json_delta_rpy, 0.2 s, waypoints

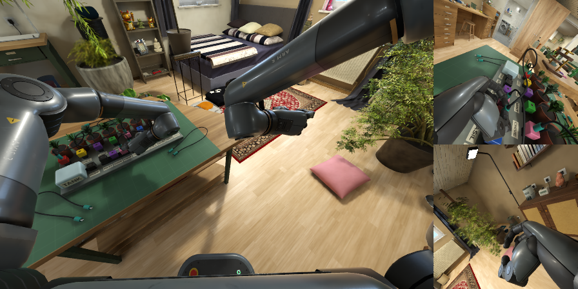R 500 -245 265, 83 -43 -35, -47 -88 -1, 5, tips 17 31 107, 25 62 109, 6 44 75, -13 40 66. L 575 369 66, 50 73 -47, 86 -46 22, 0, tips 15 -35 107, 25 -55 109, 6 -45 64, -14 -43 56. Base. Head -1 47. Camera 128 -3 527, 68 -2 -74, -3 -100 0

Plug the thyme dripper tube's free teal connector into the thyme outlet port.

{"right": {"position": {"x": 1.2, "y": 0.9, "z": -0.2}, "rotation": {"roll": 0.1, "pitch": 0.1, "yaw": 0.2}, "grip": 0.07, "thumb": {"thumb_x": -0.5, "thumb_y": -0.4, "thumb_z": -0.1}, "index": {"index_x": -0.3, "index_y": -0.2, "index_z": 0.9}, "middle": {"middle_x": 0.0, "middle_y": 0.0, "middle_z": 0.1}, "ring": {"ring_x": -0.2, "ring_y": 0.2, "ring_z": -0.9}}, "left": {"position": {"x": -3.3, "y": -1.5, "z": -16.7}, "rotation": {"roll": -0.7, "pitch": 0.3, "yaw": -0.2}, "thumb": {"thumb_x": 7.2, "thumb_y": -28.0, "thumb_z": -17.6}, "index": {"index_x": -1.9, "index_y": 24.5, "index_z": -21.9}, "middle": {"middle_x": 0.0, "middle_y": -0.2, "middle_z": -0.1}, "ring": {"ring_x": 0.0, "ring_y": 0.0, "ring_z": -0.1}}, "base": {"forward": -0.1, "left": 0.0, "turn_left": 0.0}}
